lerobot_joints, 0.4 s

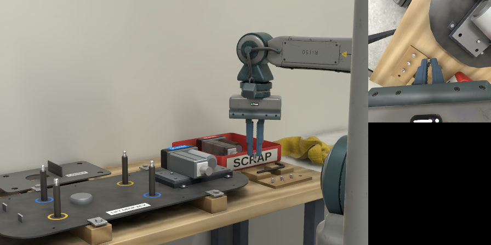R joints 67 71 93 96 110 -91 -110, 555 -169 882, -1 1 -100, 64 76 0, 8. Torso joints 411. Camera -496 608 1192, 85 -49 -19, -49 -87 0
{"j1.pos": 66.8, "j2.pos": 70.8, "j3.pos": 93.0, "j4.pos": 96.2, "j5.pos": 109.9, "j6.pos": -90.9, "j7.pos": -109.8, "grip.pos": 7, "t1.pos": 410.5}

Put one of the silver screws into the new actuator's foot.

{"j1.pos": 59.9, "j2.pos": 74.7, "j3.pos": 97.4, "j4.pos": 98.7, "j5.pos": 106.9, "j6.pos": -94.9, "j7.pos": -147.7, "grip.pos": 0, "t1.pos": 409.8}
